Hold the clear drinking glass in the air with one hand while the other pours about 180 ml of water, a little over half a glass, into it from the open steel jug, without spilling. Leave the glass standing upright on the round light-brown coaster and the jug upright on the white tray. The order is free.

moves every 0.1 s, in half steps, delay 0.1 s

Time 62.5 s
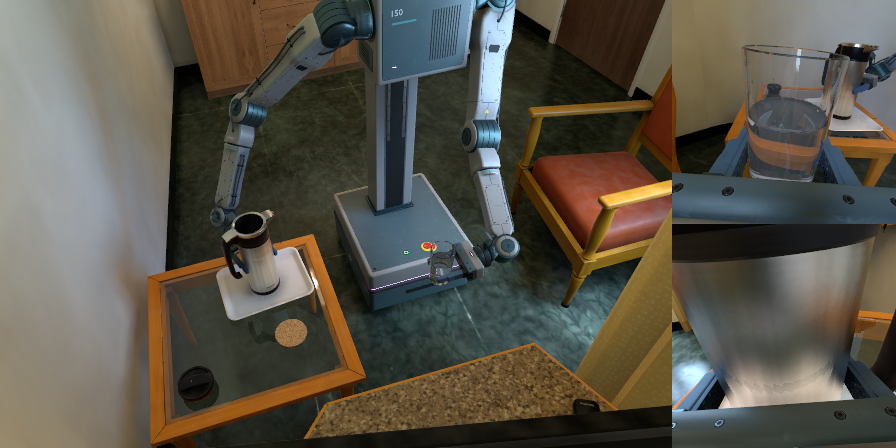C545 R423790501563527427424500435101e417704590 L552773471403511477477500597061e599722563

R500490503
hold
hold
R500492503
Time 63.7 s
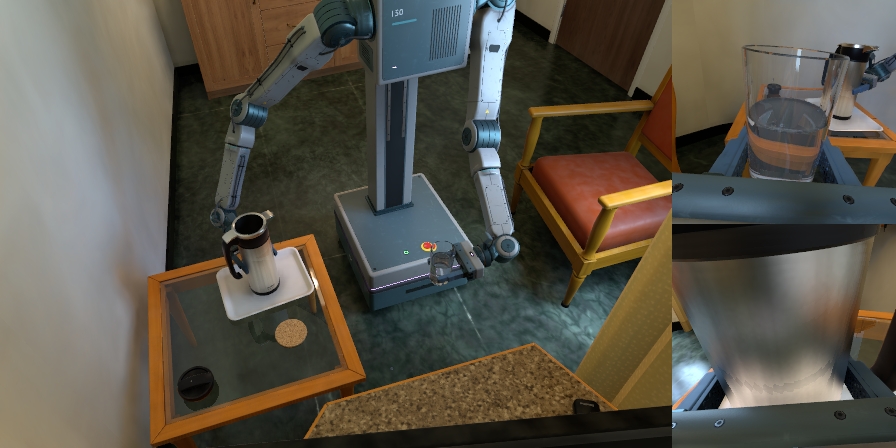C545 R423790501563527427424500435101e417704590 L552773471403511477477500597061e599722563

hold
hold
hold
hold
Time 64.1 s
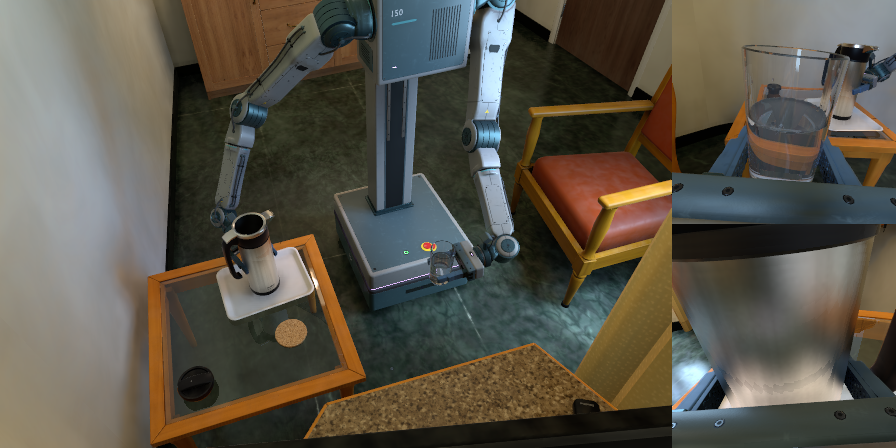C545 R422790501563527427424500435101e417704590 L552773471403511477477500597061e599722563

R502490504497500500510
R503494503500500500500
hold
hold
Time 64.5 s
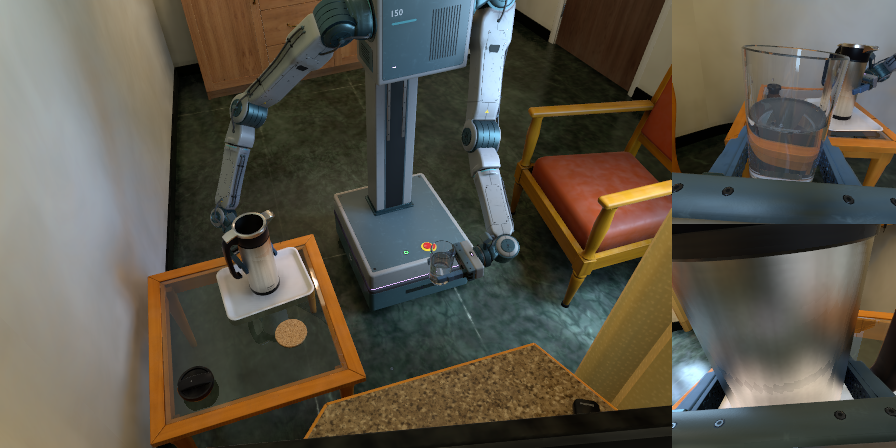C545 R423790500563527427424500435110e417704590 L552773471403511477477500597061e599722563

hold
R495502506
R489502512
R480498525
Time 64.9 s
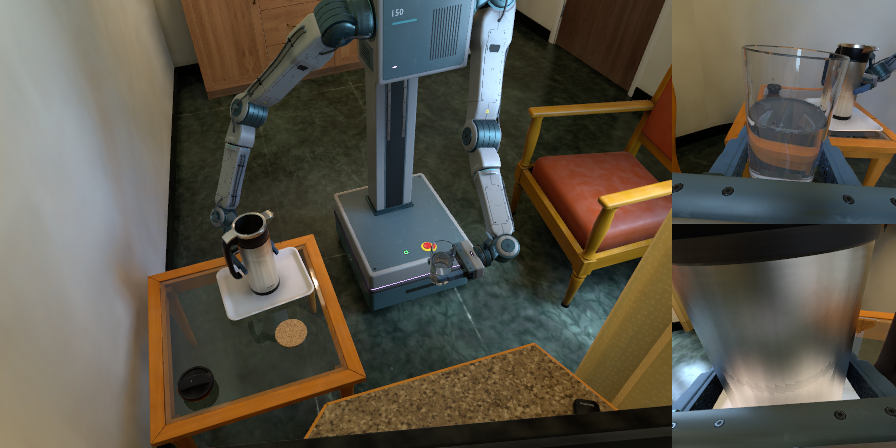C545 R422790501563527427424500435110e417704590 L552773471403511477477500597061e599722563

R470492540
R457488555
R445484566
R442482569
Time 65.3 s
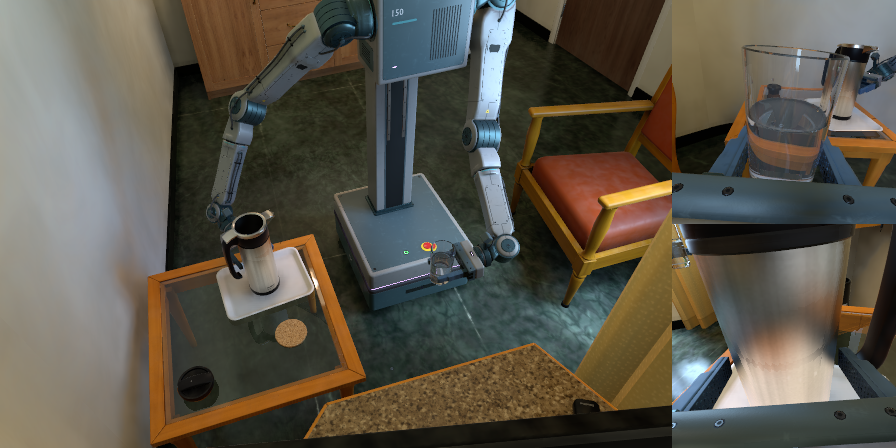C545 R416790509563527427424500435110e415702592 L552773471403511477477500597061e599722563

R446484567
R455486554
R467488540
R480490525
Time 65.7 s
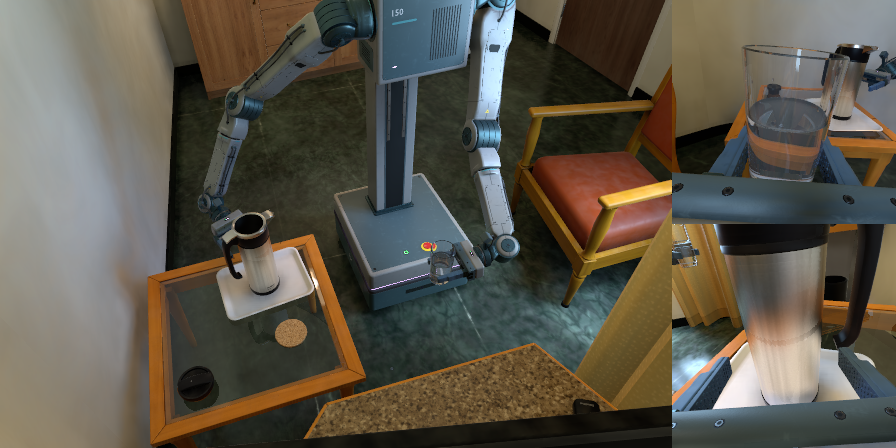C545 R408788518563527427424500435110e413699594 L552773471403511477477500597061e599722563

R490492515
hold
hold
hold
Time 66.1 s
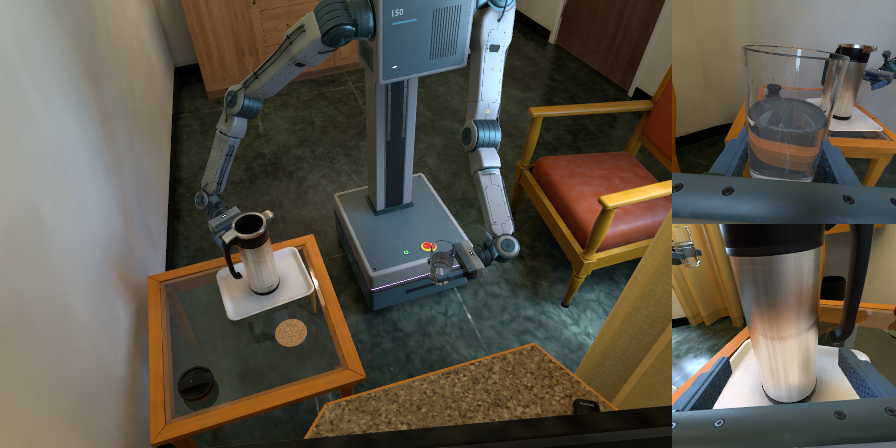C545 R406787520563527427424500435110e413699594 L552773471403511477477500597061e599722563

hold
hold
R502498501
R503500500
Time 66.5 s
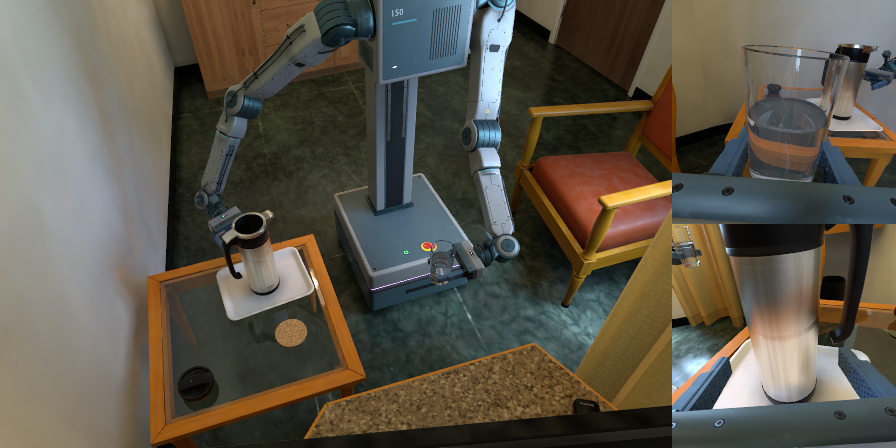C545 R406787520563527427424500435110e413699594 L552773471403511477477500597061e599722563

hold
hold
hold
hold
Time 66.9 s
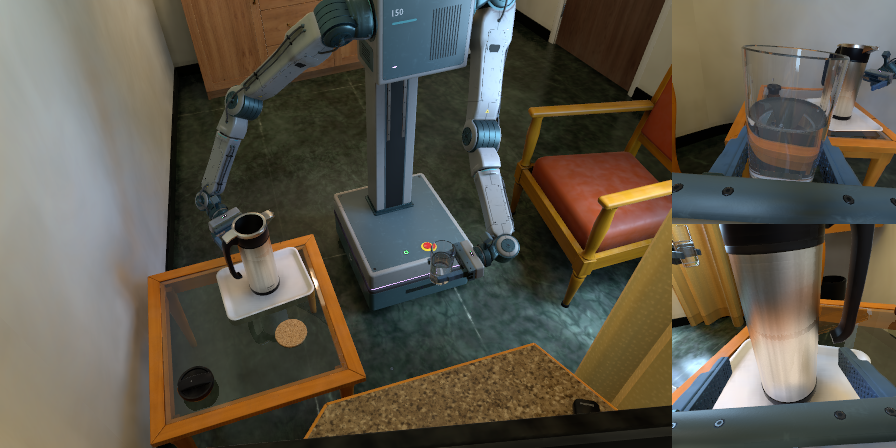C545 R407788520563527427424500435110e413699594 L552773471403511477477500597061e599722563

R499492502 L502490501
R499482502e501486498 L502480501e500484497
R499466502e501470498 L502464501e500466497
R502448501e499452502 L500446503e498452499
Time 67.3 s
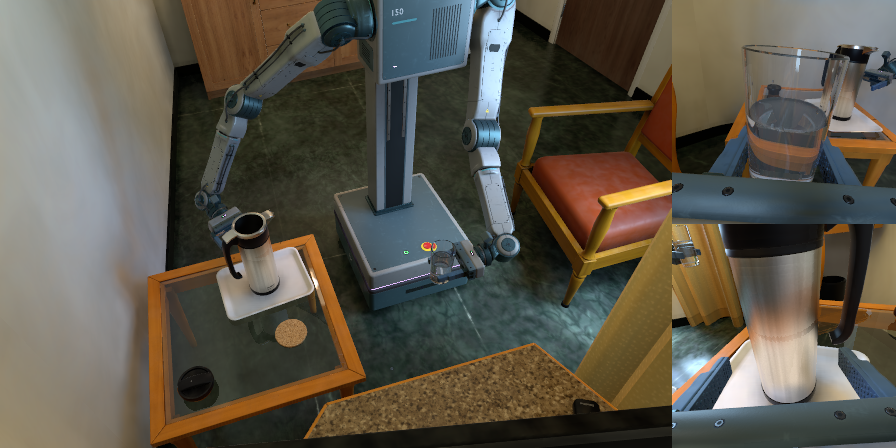C545 R406786519563527427424500435110e413697594 L552771471403511477477500597061e599721563

R503434503e492436506 L500432503e496448505
R502430501e492432506 L500430503e495448506
R500434503e495438503 L500434503e497446503
R502440501500500500500e500444500 L502438501e500444500
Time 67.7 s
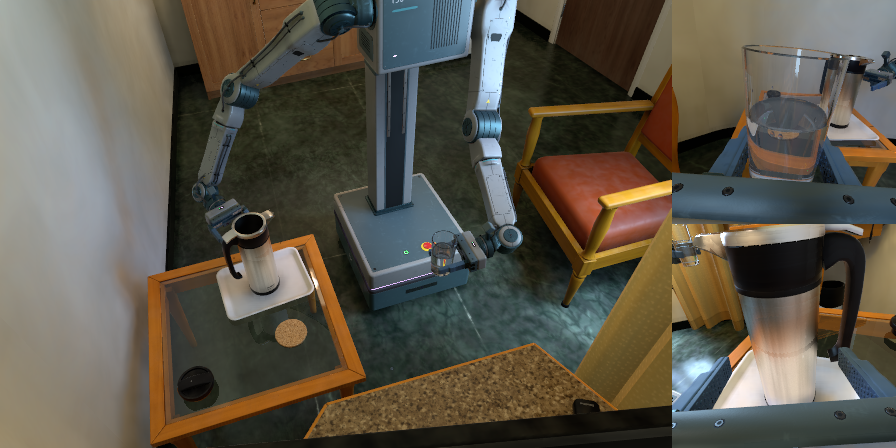C545 R406775519563528427424500435110e412687595 L552761471403511477477500597061e599713564

R502442501e501446498 L502440501e500444497
R502442501e503448497 L502440501e500442497
R500440503e501446498 L502440501e500442497
R500442503e503448497 L500440503e500442497
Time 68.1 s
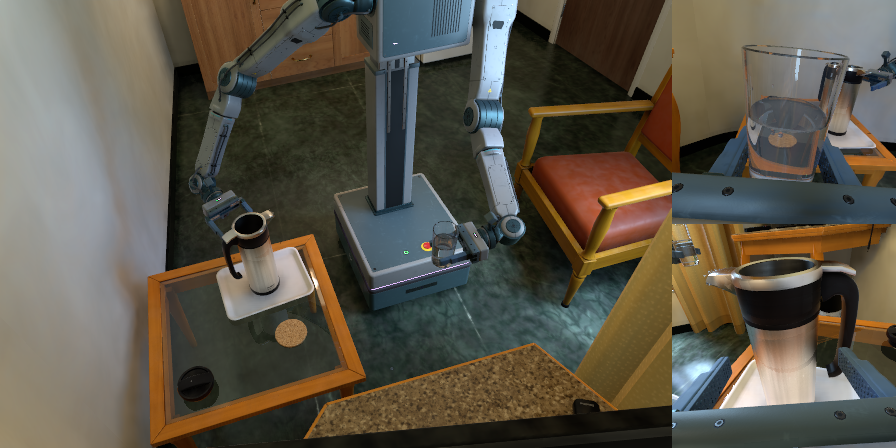C545 R406766519563528427424500435110e412678595 L552751471403511477477500597061e599703564

R500442503e503448497 L502442501e501442496
R502450501e509458492 L500448503e504440493
R503464503e512472489 L502462501e505448488
hold
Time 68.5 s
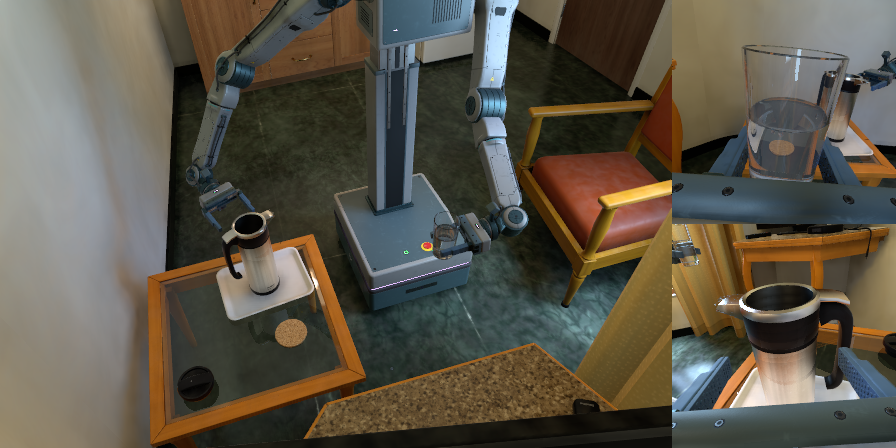C545 R406758520563528427424500435110e413670594 L552743471403511477477500597061e599694563

R502490501
hold
L500494503
hold
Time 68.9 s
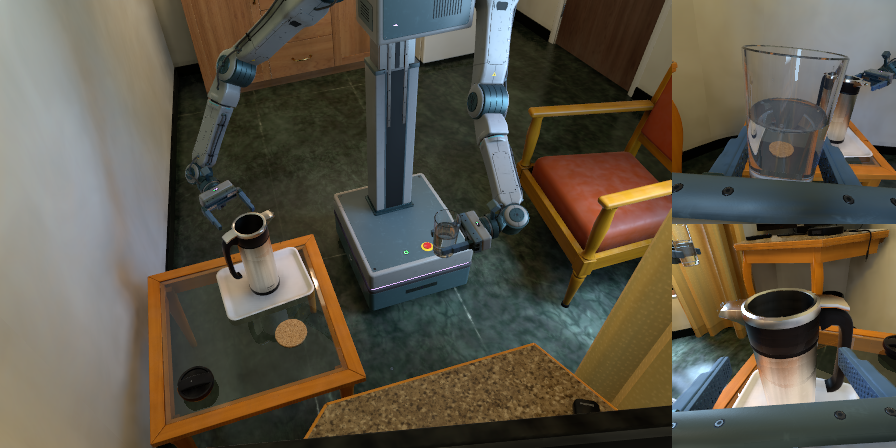C545 R406758519563528427424500435110e413669594 L552743471403511477477500597061e599692563

hold
R505494510502496501500
R510492516504492501500
R516490530508484499500
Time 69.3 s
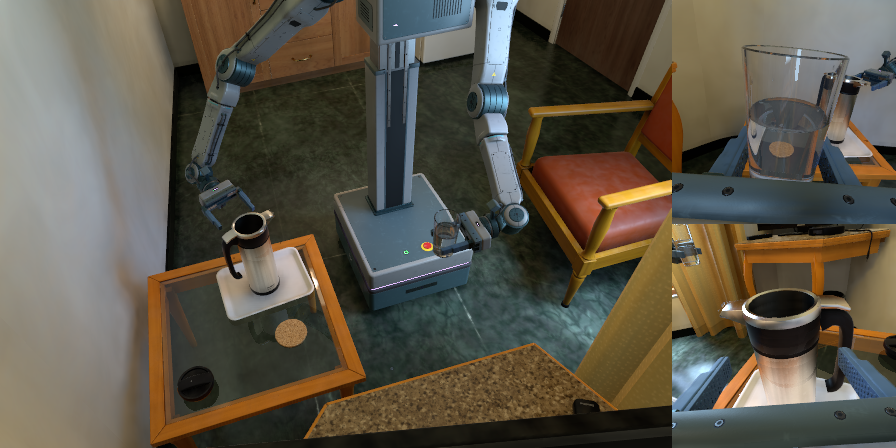C545 R407758520564529428425501434110e413668594 L552743471403511477477500597061e599692563

R524486542514476499500
R534482556518468497500
R541480565521462497500
R548476566521458497500
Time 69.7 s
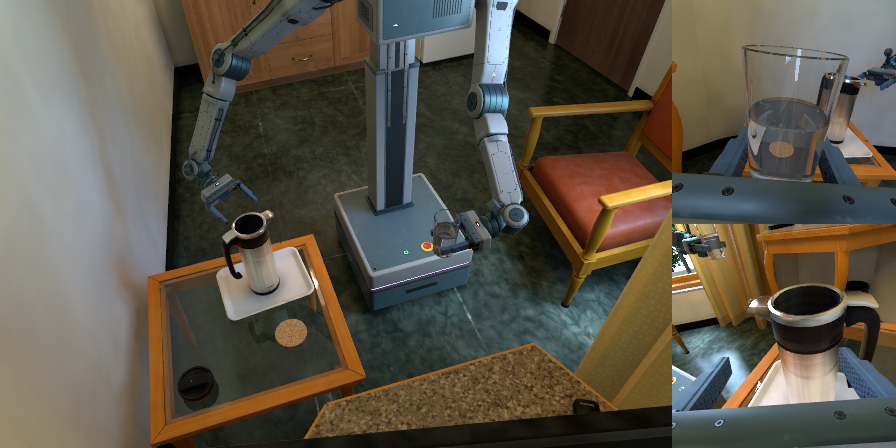C545 R411756528574534442436508423110e409663596 L552743471403511477477500597061e599692563

R553474565521456497500
R555472561521454497500
R559470557521454497500
R563466552520454496500
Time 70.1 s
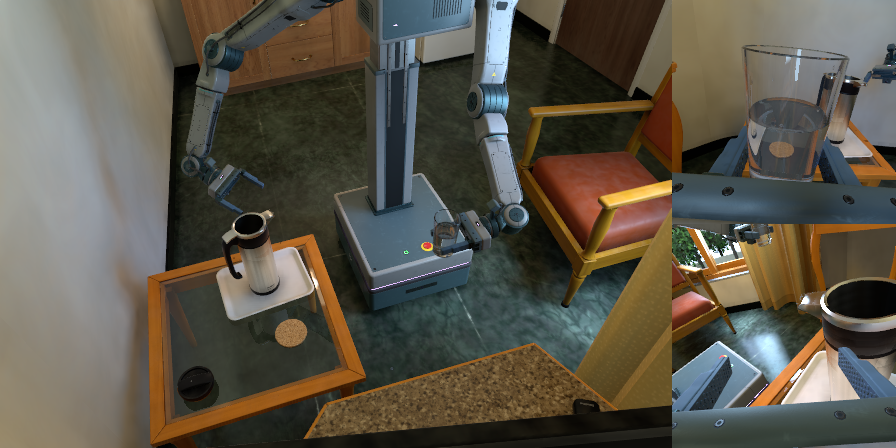C545 R420752538586538467457519411110e405656597 L552743471403511477477500597061e599692563

R566464549517454496500
R570464545514452496500
R575462539512452495500
R579460534510452495500
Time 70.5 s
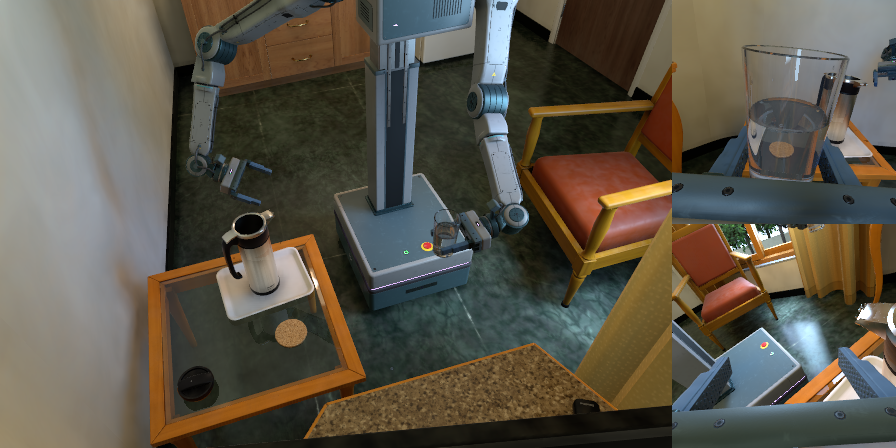C545 R431747545592538494482528406110e402651596 L552743471403511477477500597061e599692563

R583458530510452495500
R588456524504450495500
R591456518501450496500
R597454510495450496500
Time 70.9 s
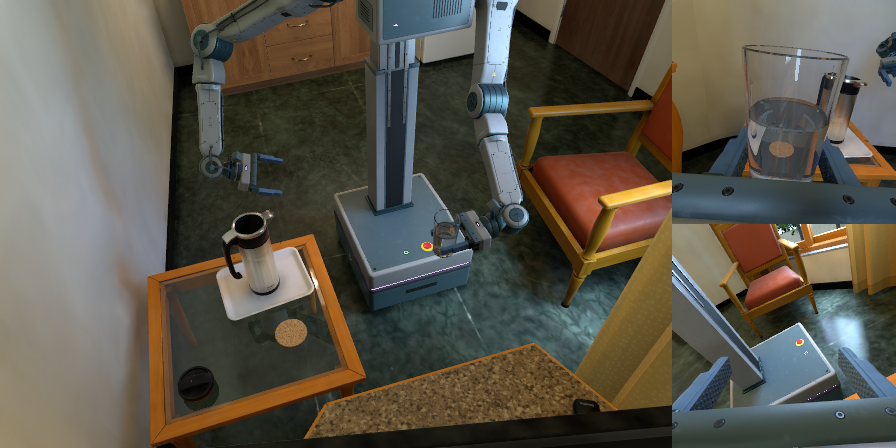C545 R445740549591535521509531405110e400649593 L552743471403511477477500597061e599692563

R600454505493452496500
R605452499488454495500
R610452493484456497500
R615452484479458497500
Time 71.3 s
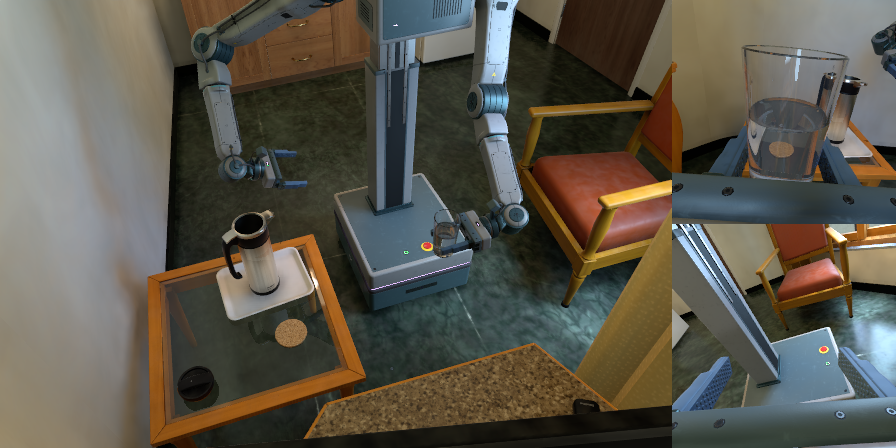C545 R462733549584535542535526410110e401652590 L552743471403511477477500597061e599692563

R619452476474462499500
R620452469470466498500
R622454463466470499500
R623456456463476500500
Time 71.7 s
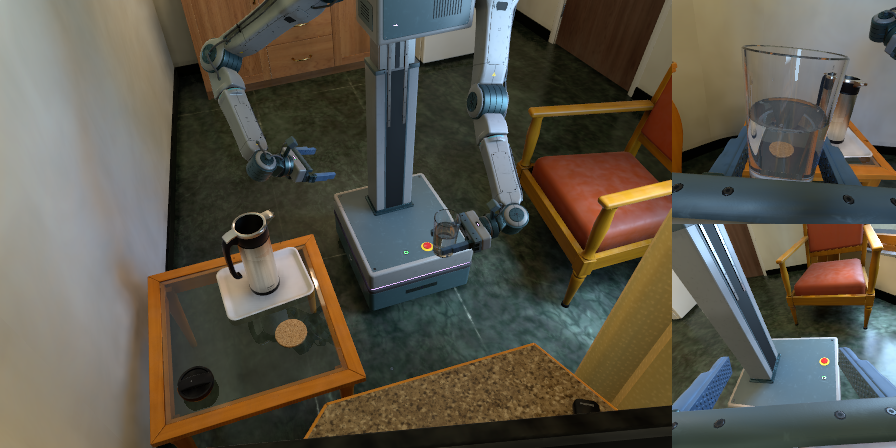C545 R482726544574542553553512416110e407662589 L552743471403511477477500597061e599692563

R624456449463484500500
R625458442463490500500
R625460436465496501500
R623460432467502501500
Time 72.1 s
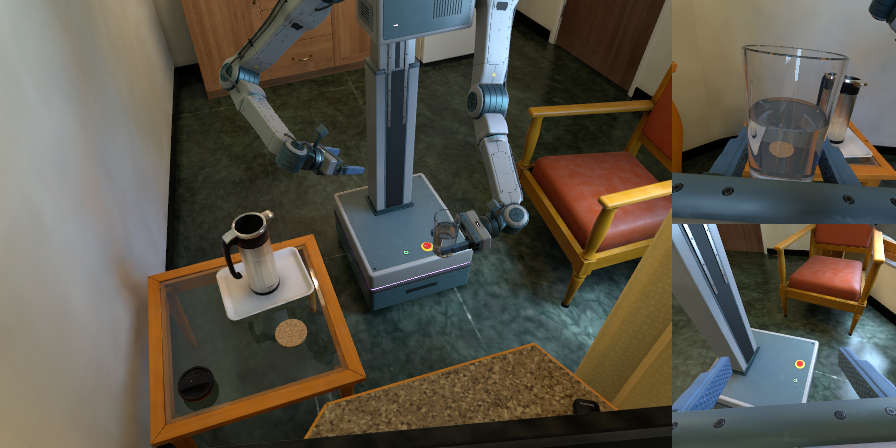C545 R502720535569553549560495420110e420678587 L552743471403511477477500597061e599692563

R623462427469508502500
R621464422472514502500
R619466418475520502500
R616468413480524504500
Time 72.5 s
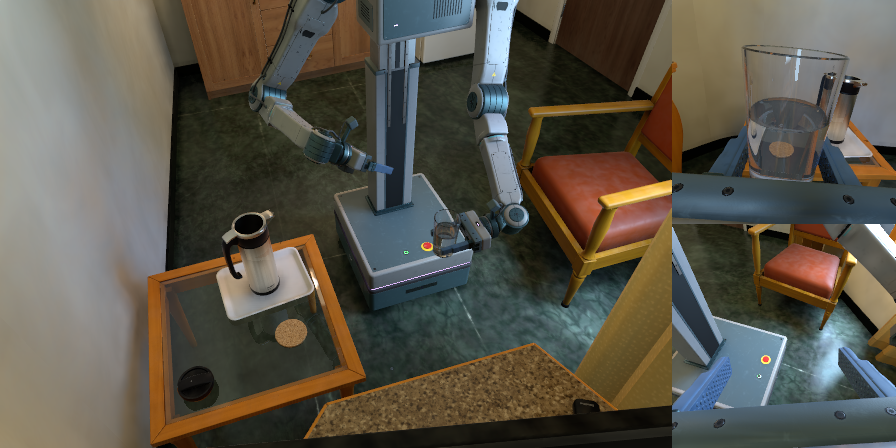C545 R521714522571561536555483418110e441693582 L552743471403511477477500597061e599692563

R614470409485528505500
R610474402491530508500
R602480398495534512500
R592486395500536516500
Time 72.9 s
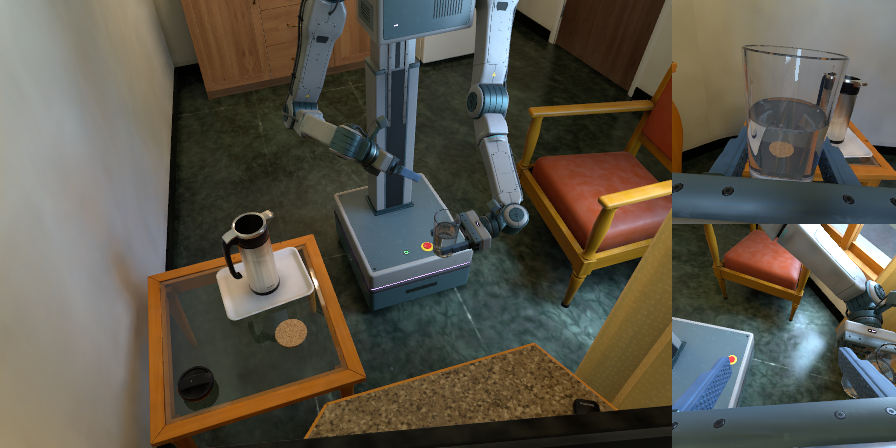C545 R539710506573565520542479412110e466704575 L552743471403511477477500597061e599692563

R582492394504538520500
R568500395509538524500
R554508399510536528500
R536516407513534530500
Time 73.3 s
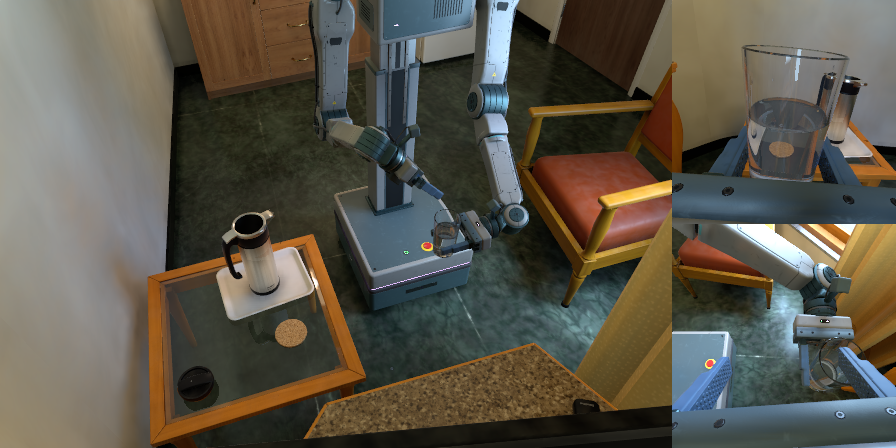C545 R551711489567574508525487404110e489705564 L552743471403511477477500597061e599693563

R523522416512534532500
R514532430512530529500
R512540444509524526500
R517552462508518521500
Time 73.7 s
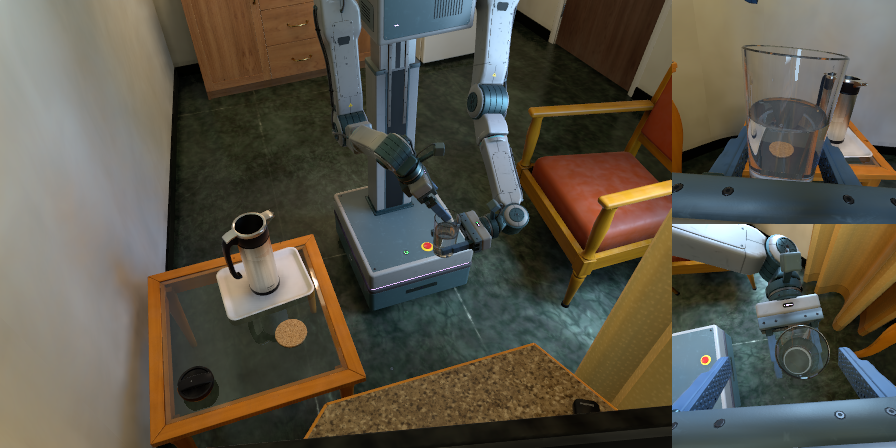C545 R555716476555583503510497400110e501703555 L552743471403511477477500597061e599693563

R523554477504512514500
R519542490
hold
hold
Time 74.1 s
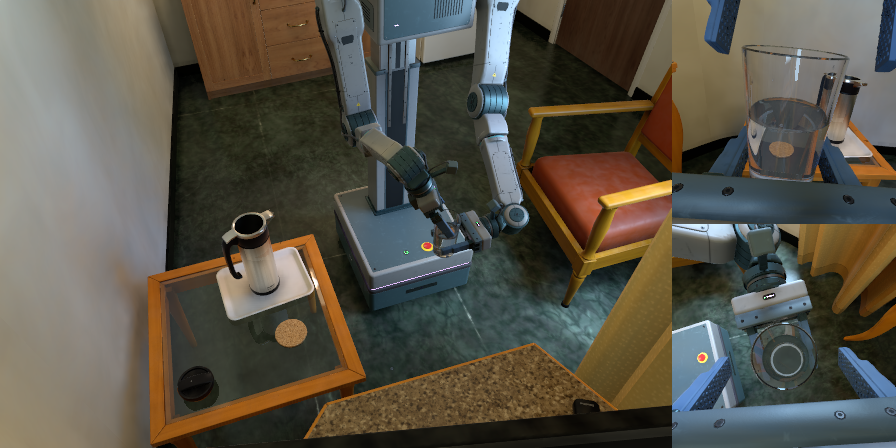C545 R558723473550586502505500400110e506703555 L553743471403511477477500597061e599693563

R502500501500500500500
hold
hold
hold
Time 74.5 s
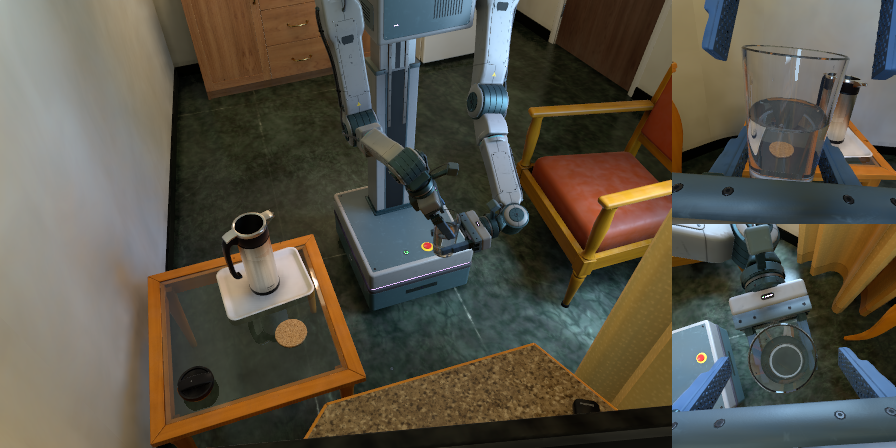C545 R558724472550586502505500400110e506702555 L552743471403511477477500597061e599693563

R511516502
R521534503
R526542504
R523536504
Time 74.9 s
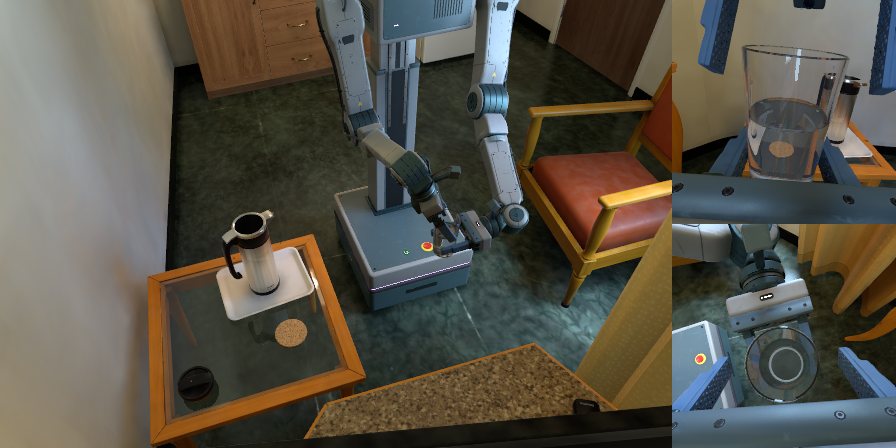C545 R560728473550586503505500400110e508702556 L552743471403511477477500597061e599693563

R516526503
R510516504
R506508502
hold
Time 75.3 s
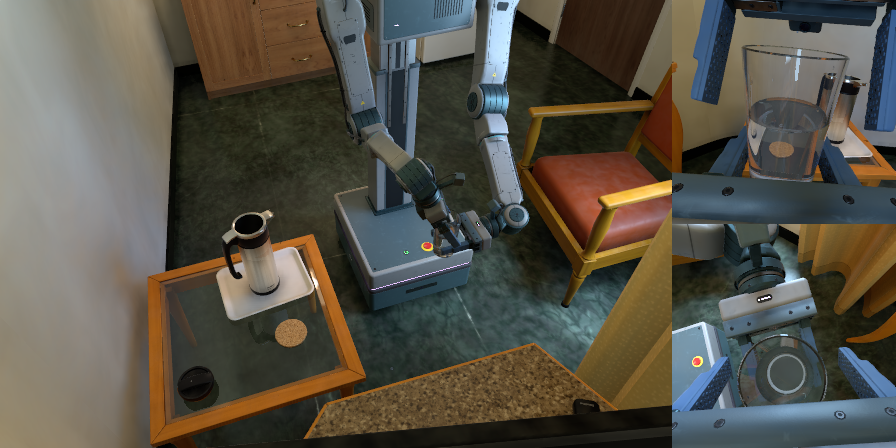C545 R563732473550586503505500400110e510702557 L552743471403511477477500597061e599693563

hold
hold
R500496503500500500460
R500496503500500500460
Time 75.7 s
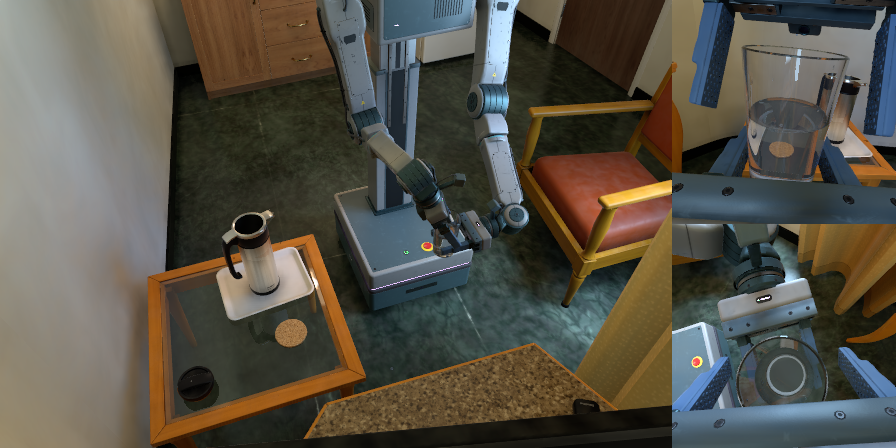C545 R563732473550586502505500400110e510702557 L552743471403511477477500597061e599693563

R500496503500500500460
hold
hold
R500498503500500500460
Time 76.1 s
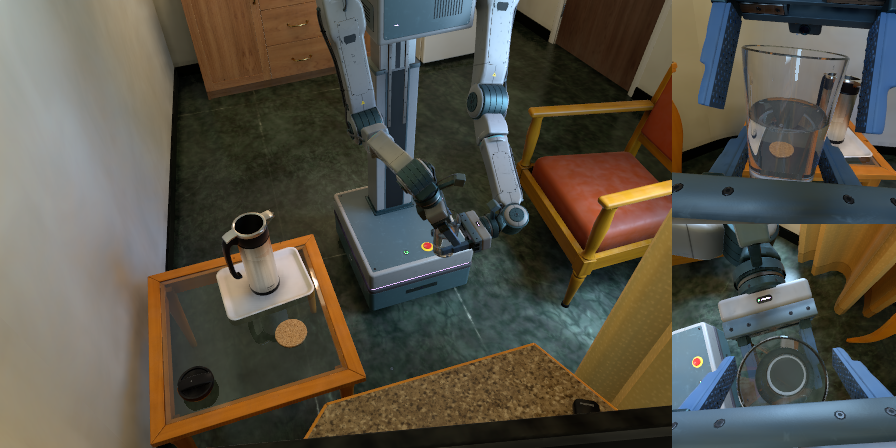C545 R563732473550586503505500400076e510702557 L552743471403511477477500597061e599693563

R500498503500500500460
R500498500499500502490
R500498500499500502490
R500498500499500502490
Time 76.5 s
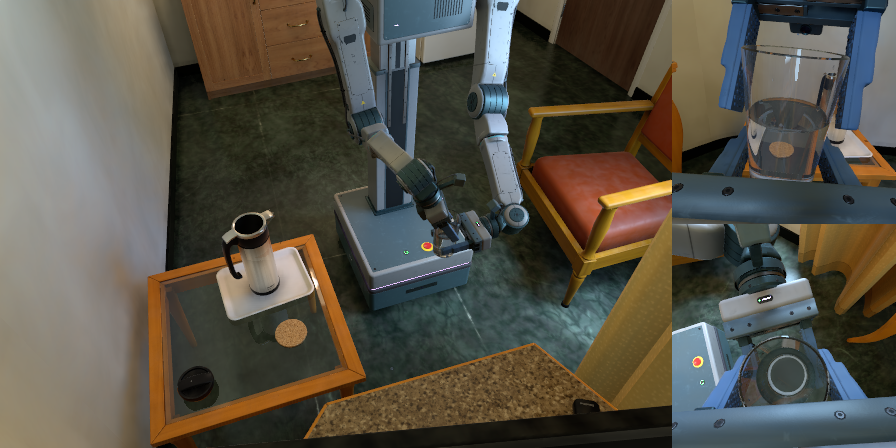C545 R563732473550587503505500400068e510702557 L552743471403510477476500597061e599692563

hold
hold
hold
hold
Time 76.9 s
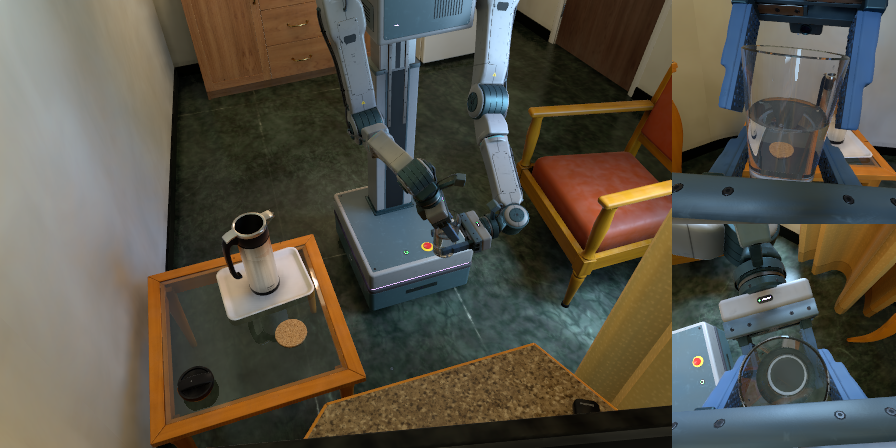C545 R563732473550587503505501400068e510702557 L552743471403510477476500597061e599692563

hold
hold
L500496503500500500540
L500496503500500500540
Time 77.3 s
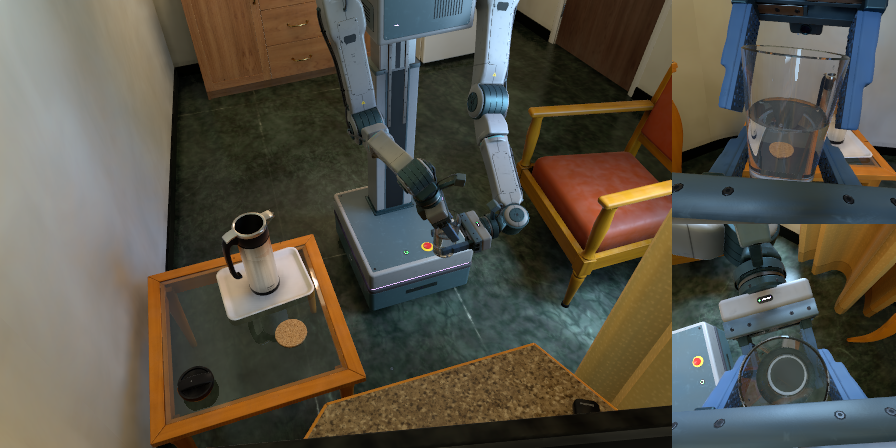C545 R563732473550587503505501400068e510702557 L552743471403510477476500597061e599692563

L500496503500500500540
L500496503498500499540
L500496503498500499540
L502498504500500500537
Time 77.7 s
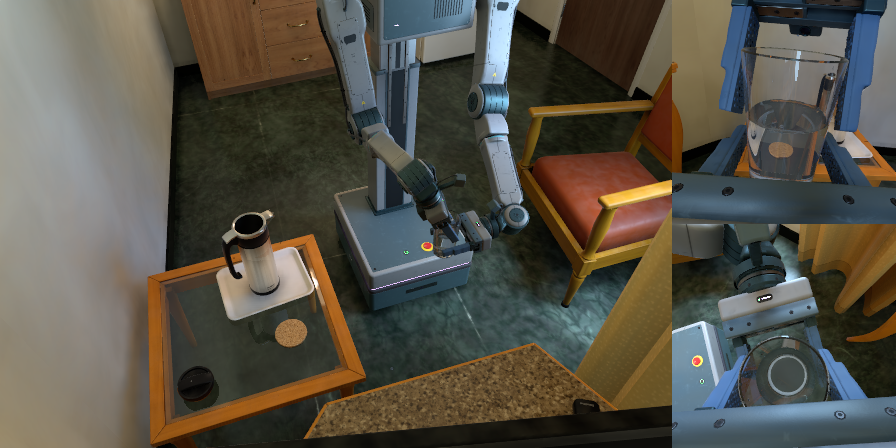C545 R563733473550587502505500400068e510702557 L552743471403510477476500597095e599692563

R500494503
hold
L500496503
hold
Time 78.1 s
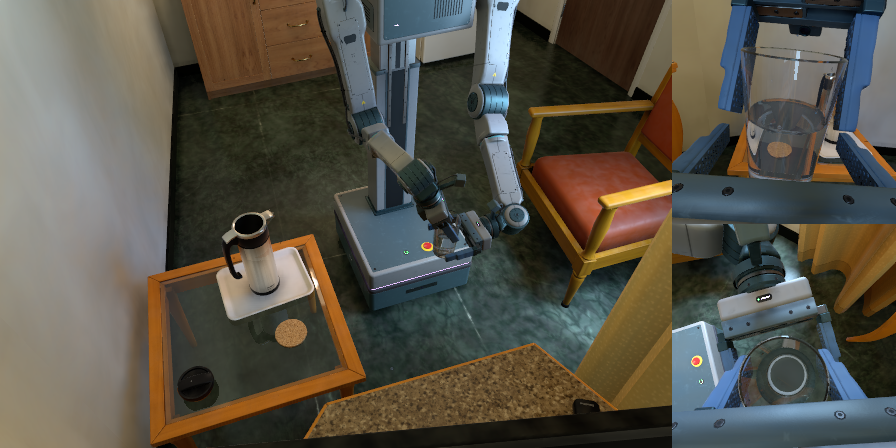C545 R563733473550587502505500400068e510702557 L553743471403510477476500597110e599692563

L505496504
L513496506
L530498511
L551498515
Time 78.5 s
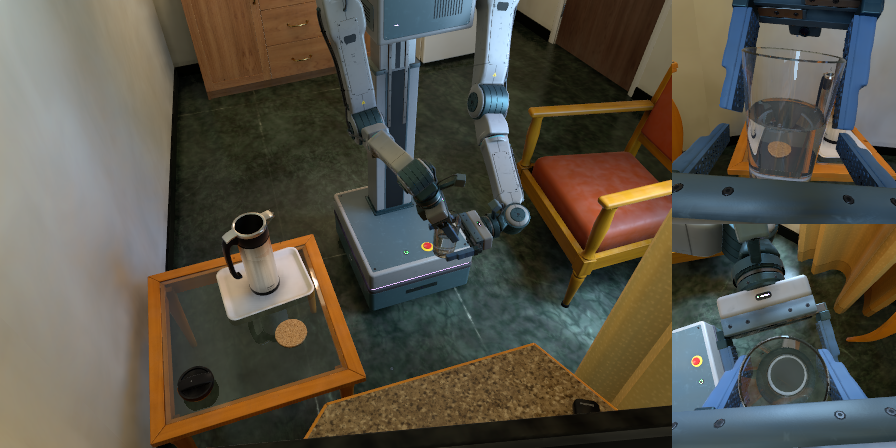C545 R563733473550587502505500400068e510702557 L554743472403510477477500597110e600693564

R499496502500502500500 L574496519
R492496501500506500500 L591496524
R480500499500514500500 L595496525
R466504497500522500500 L592498525
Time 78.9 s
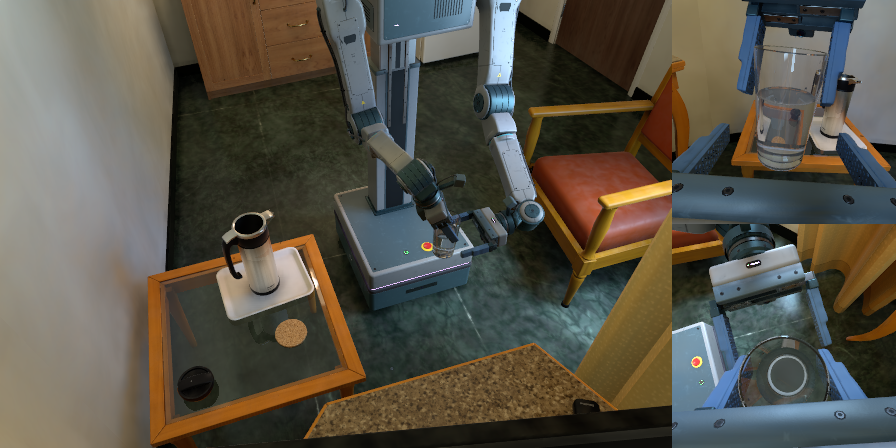C545 R562733472550587501501500400068e509703557 L568743475403510477476500597110e607695567

R448510492498530499500 L578496520
R430518489498538499500 L558496516
R414526486500542500500 L536496510
R404534485500542500500
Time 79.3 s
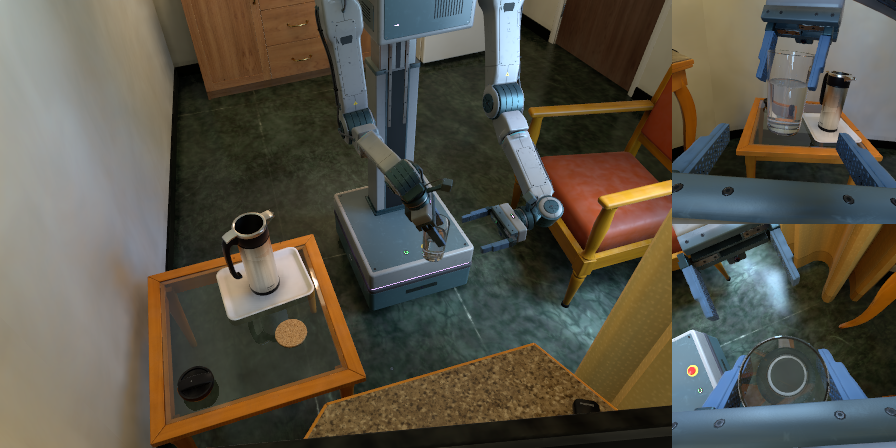C545 R552736471549587491482500402068e499705561 L578743477403510477476500597110e613696569

R398538483500540500500
R395542483500538500500
R395544483500536500500
R394544484500534500500
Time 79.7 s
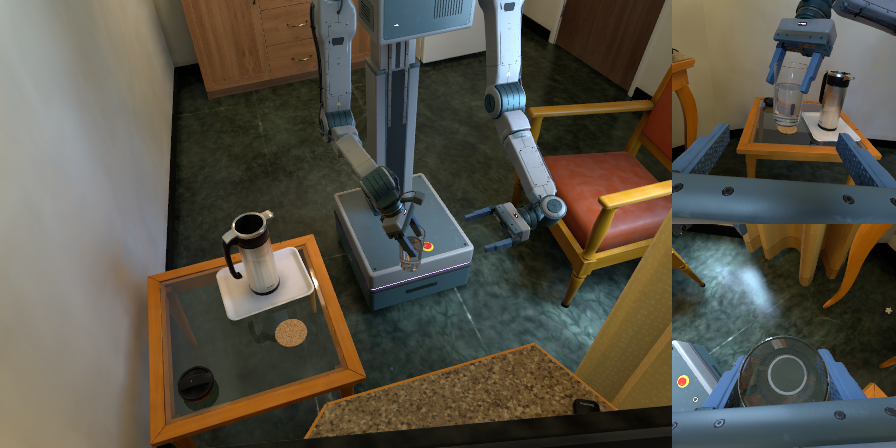C545 R535744467547586481461501408068e484705564 L579743478403510477476500597110e614696569

R394546484499532502500
R395546483499532502500
R395548483499530502500
R395548483500530500500
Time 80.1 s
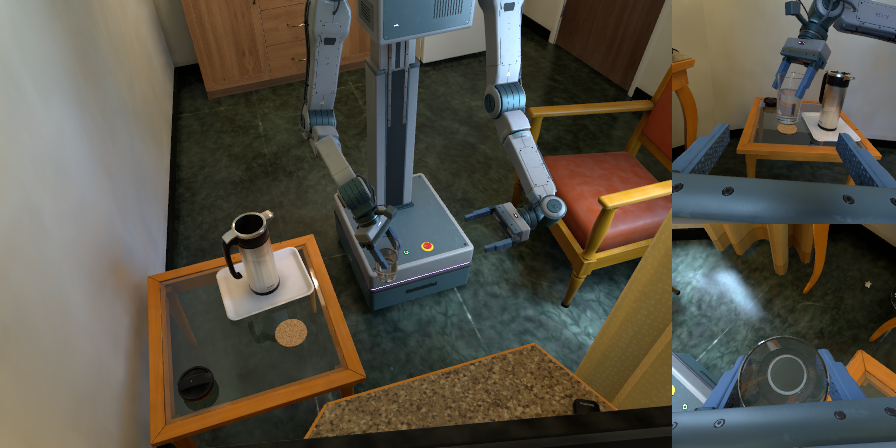C545 R518752464542586473445500416068e470704567 L579743478403510477476500597110e614696569

R395548483500530500500
R395548483502530501500
R397550484500530503500
R397550484499528502500
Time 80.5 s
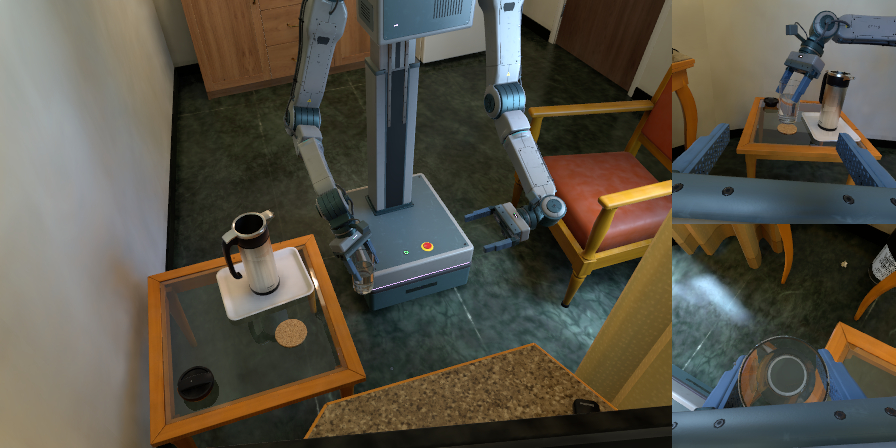C545 R501761461537587466432501427068e460701567 L579743478403510477476500597110e614696569

R397550484499528502500
R397550484500530500500
R398552486500530500500
R398552486500532500500
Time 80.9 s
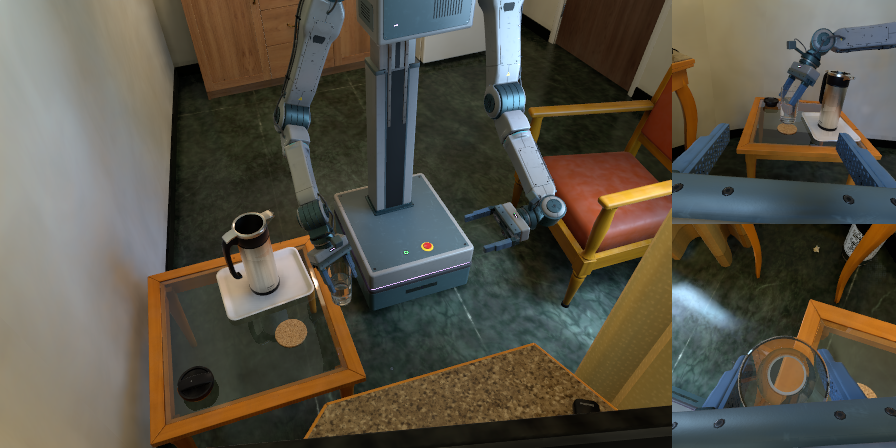C545 R485770458531586461421501439068e453698566 L579743478403510477476500597110e614696569

R398552486499532502500
R398554486500534503500
R401556485500534503500
R401556485502536501500
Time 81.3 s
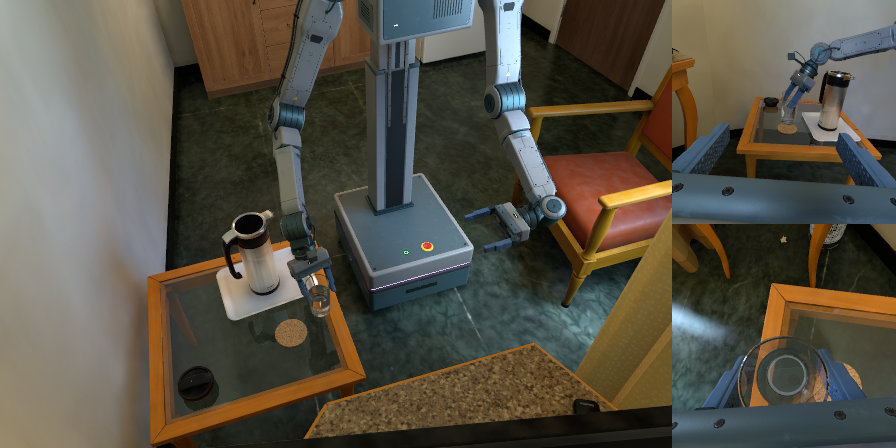C545 R468780455523587455411500455068e450696563 L579743478403510477476500597110e614696569

R404556485500540500500
R410556488500542500500
R421554490499544502500
R434548493500544503500
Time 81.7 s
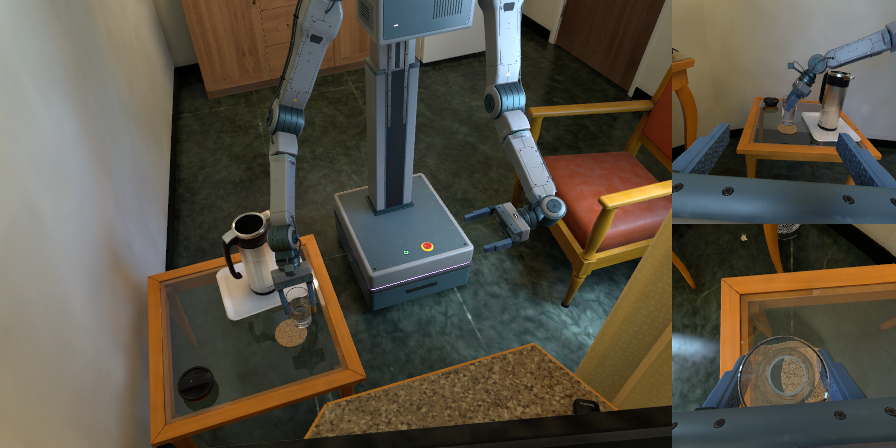C545 R453790452512587451403500476068e451695556 L579743478403510477476500597110e614696569

R451544495502540501500
R466536497500532500500
R480530499500524500500
R489524501
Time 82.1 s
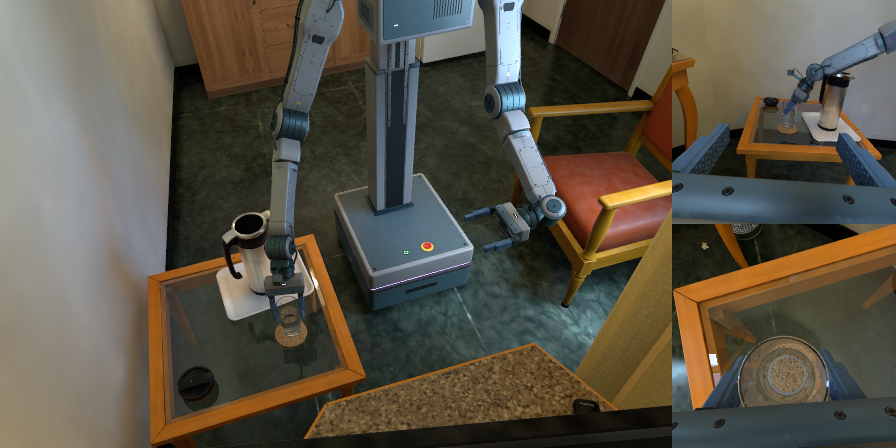C545 R446798451502587450400500496068e455695550 L579743478403510477476500597110e614696569

R496516502500508500500
R499510504
R502504501
hold
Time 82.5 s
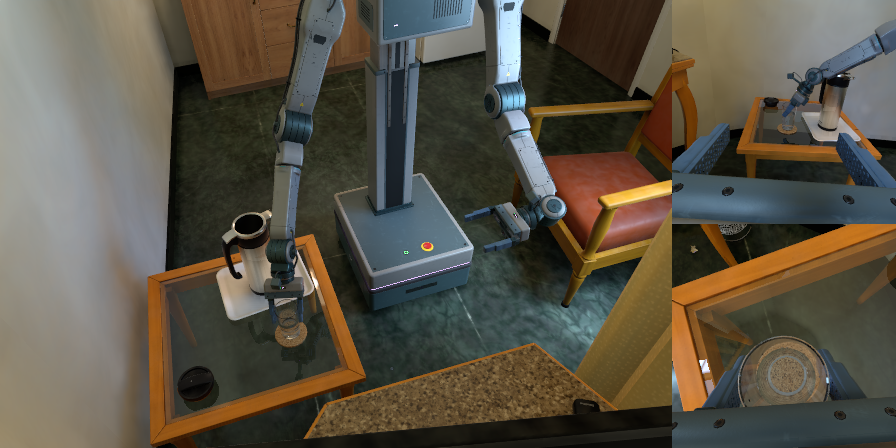C545 R445801451501587450400500499068e457695547 L579743478403510477476500597110e614696569

hold
hold
hold
R500498500 L502498501
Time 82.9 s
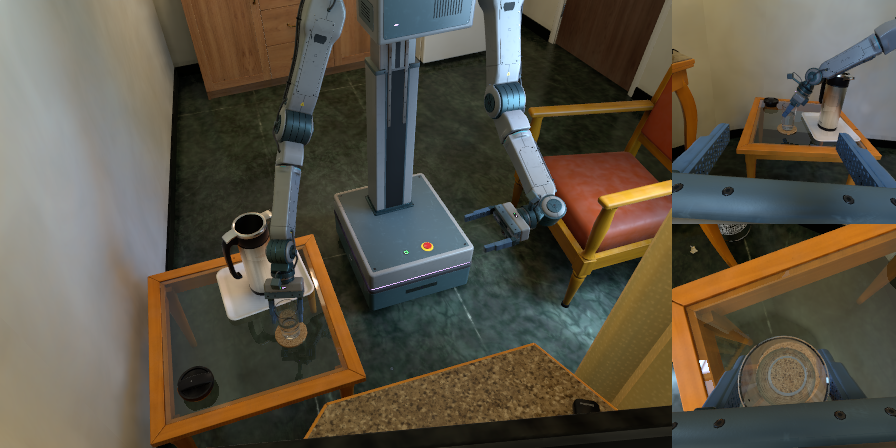C545 R445801451501587450400500499068e457695547 L579743478403510477476500597110e614696569

hold
hold
hold
hold
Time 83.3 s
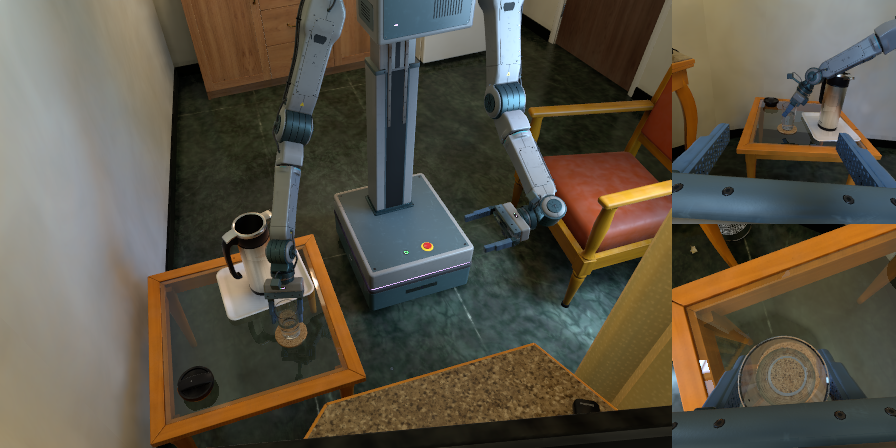C545 R445801451501587450400500499068e457695547 L579743478403510477476500597110e614696569

hold
hold
hold
R502496501500500500540
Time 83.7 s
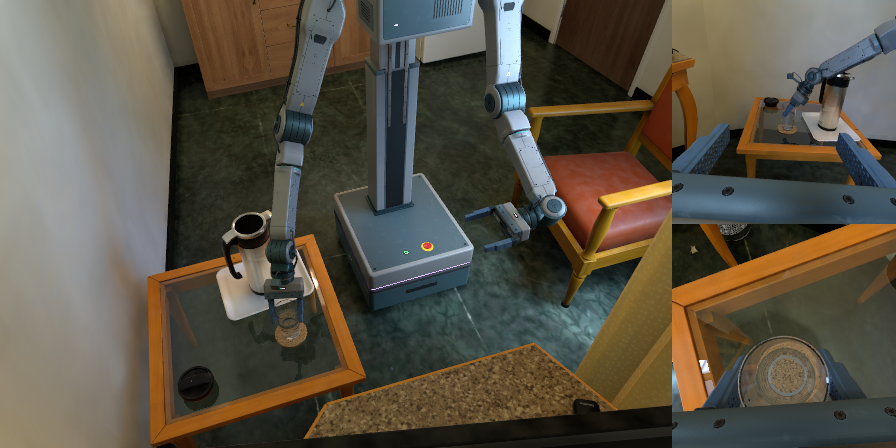C545 R445801451501587450400500499068e457695547 L579743478403510477476500597110e614696569

R502496501500500500540
R502496501500500500540
R500496503500500500538
R500496503
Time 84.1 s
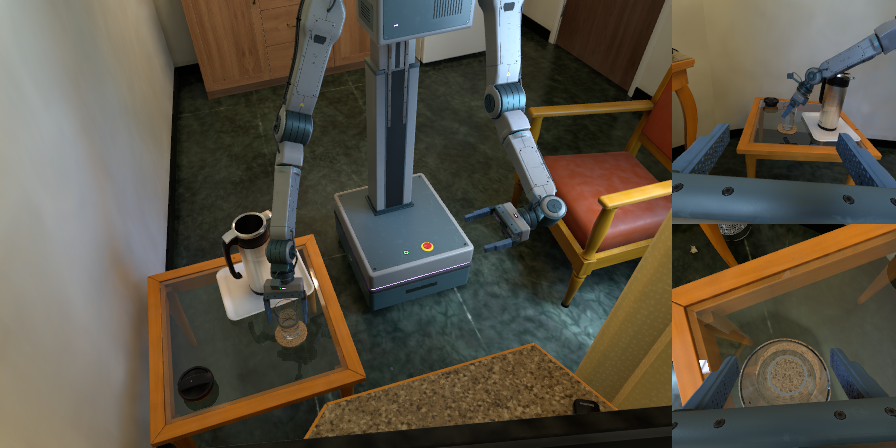C545 R445801451501587450400501499109e457695547 L579743478403510477476500597110e614696569

hold
hold
R502492507
R502484513499500502500
